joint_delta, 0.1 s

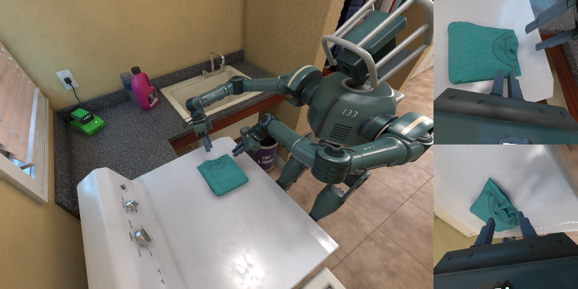R joints 71 55 -62 80 -72 85 53, 526 -263 1011, 4 56 -83, -49 -71 -51, 48. L joints 99 -6 -102 97 -126 72 97, 439 -171 1009, 61 -28 -74, -33 -94 8, 10. Torso joints 414. Base. Camera 761 340 1686, -29 -64 -71, -87 48 -8

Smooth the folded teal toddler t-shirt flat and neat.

R477500515488525491419498 L503484488492481496488498 B500500500
